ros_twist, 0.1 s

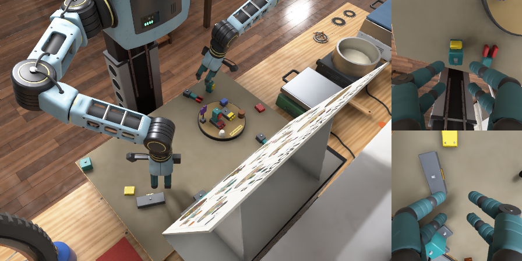R 480 -298 956, -4 -2 -100, -76 65 2, 31, tips 19 -23 131, 19 24 132, -19 23 131, -19 -24 131. L 257 96 950, -25 -8 -97, 30 -95 0, 34, tips 18 25 131, 19 -25 131, -19 -25 131, -19 25 131. Base. Camera 853 -526 1796, -42 40 -81, 67 74 2

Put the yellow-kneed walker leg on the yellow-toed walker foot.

right_twist: {linear: {x: 0.014, y: -0.122, z: -0.090}, angular: {x: 0.09, y: -0.10, z: 0.40}}
right_gripper: {position: 0.031}
right_thumb: {thumb_x: 0.000, thumb_y: 0.000, thumb_z: 0.000}
right_index: {index_x: 0.000, index_y: 0.000, index_z: 0.000}
right_middle: {middle_x: 0.000, middle_y: 0.000, middle_z: 0.000}
right_ring: {ring_x: 0.000, ring_y: 0.000, ring_z: 0.000}
left_twist: {linear: {x: 0.000, y: 0.000, z: 0.000}, angular: {x: 0.00, y: 0.00, z: 0.00}}
left_gripper: {position: 0.034}
left_thumb: {thumb_x: 0.000, thumb_y: 0.000, thumb_z: 0.000}
left_index: {index_x: 0.000, index_y: 0.000, index_z: 0.000}
left_middle: {middle_x: 0.000, middle_y: 0.000, middle_z: 0.000}
left_ring: {ring_x: 0.000, ring_y: 0.000, ring_z: 0.000}
cmd_vel: {linear: {x: 0.000, y: 0.000}, angular: {z: 0.00}}
